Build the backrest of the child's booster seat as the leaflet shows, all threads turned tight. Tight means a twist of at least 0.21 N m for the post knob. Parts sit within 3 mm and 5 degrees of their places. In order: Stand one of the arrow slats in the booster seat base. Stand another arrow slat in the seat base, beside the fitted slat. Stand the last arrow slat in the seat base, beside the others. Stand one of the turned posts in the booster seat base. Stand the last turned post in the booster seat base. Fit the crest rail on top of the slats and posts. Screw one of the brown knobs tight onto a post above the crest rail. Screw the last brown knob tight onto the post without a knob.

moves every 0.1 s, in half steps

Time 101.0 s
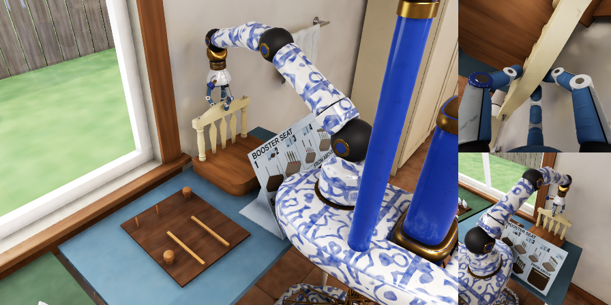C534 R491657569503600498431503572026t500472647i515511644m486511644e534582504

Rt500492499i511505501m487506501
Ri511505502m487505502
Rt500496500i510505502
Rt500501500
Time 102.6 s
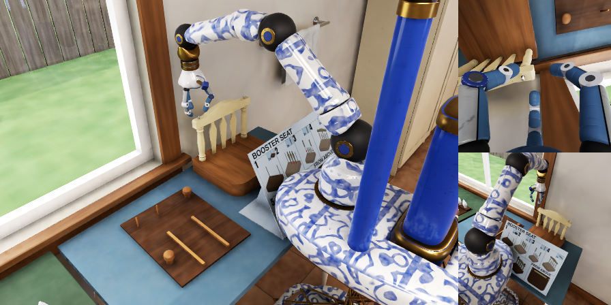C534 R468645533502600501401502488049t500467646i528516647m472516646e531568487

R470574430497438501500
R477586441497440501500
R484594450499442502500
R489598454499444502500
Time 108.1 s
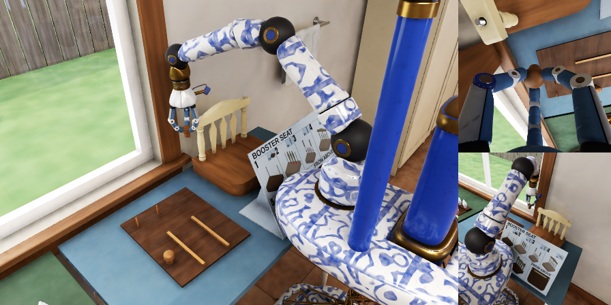C534 R461653526501600501499501400024t500479646i517510645m483510645e532572493

R515422554500480500500
R524444564500480500500
R531468568501480498500
R528492557501486498500
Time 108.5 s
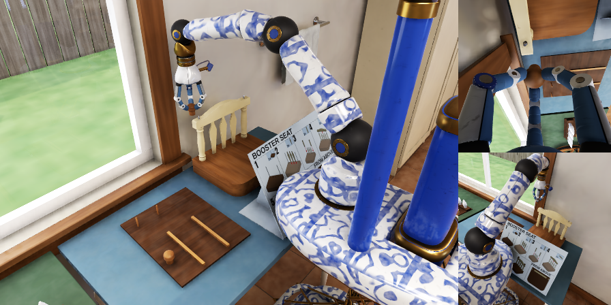C534 R467640539501600501515501401024t500479646i517510645m483510645e535573497

R521506537500492500500
R510506519
hold
hold
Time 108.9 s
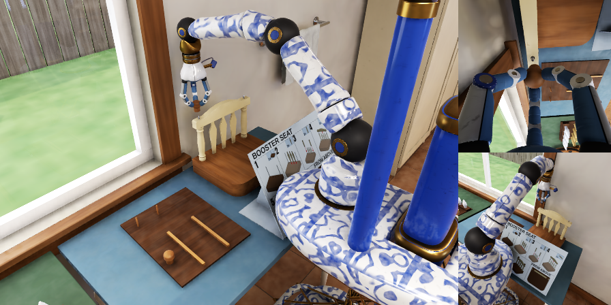C534 R469641544501600501519501402024t500479646i517510645m483510645e536575500

hold
R502510505502500501500
R504522512
R505522510
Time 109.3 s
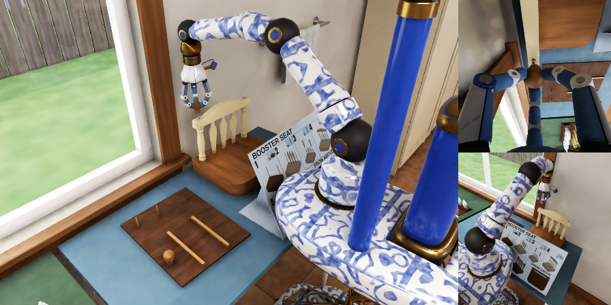C534 R470643546501600502519501402024t500479646i517510645m483510645e536575500

R502516505
R501508503
hold
hold
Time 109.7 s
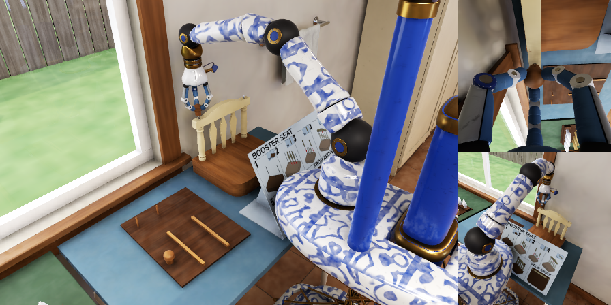C534 R470646546501600502519502402024t500479646i517510645m483510645e536576501

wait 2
R503502499
R503504499
R500506500
R500510500
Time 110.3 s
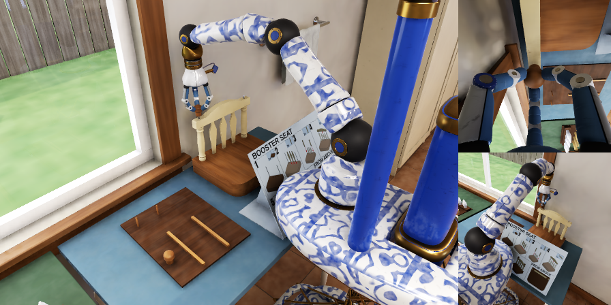C534 R470647546501600502519502402024t500479646i517510645m483510645e537576501

R500510500
R502508501t500507497m508494496
R502508501
R500506500
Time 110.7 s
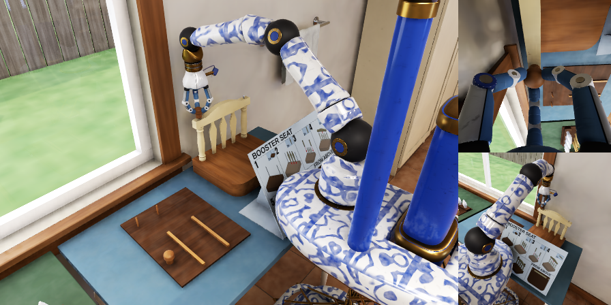C534 R470649546501600502519502402024t500479646i517510645m482510645e537576501

hold
R500500500
hold
hold
R500500500500516500500t500510496i488493494m512492494
